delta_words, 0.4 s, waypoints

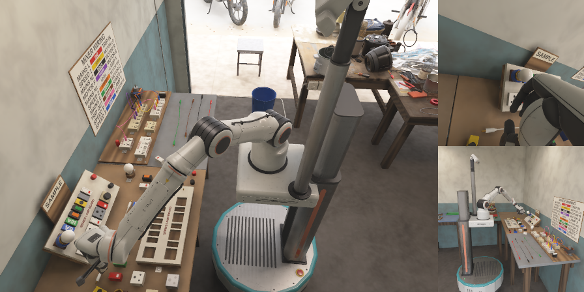R -444 1028 446, -14 99 -4, -77 -9 63, 7, tips 25 46 154, 25 88 157, 9 62 105, -14 57 94, -30 55 85. Base. Camera 1132, 0 71 71, 100 0 0

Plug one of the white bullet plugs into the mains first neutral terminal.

R away 1 tipaway 0 close 1t500500500i500500499m500500500r500500500l500500500 B500510499
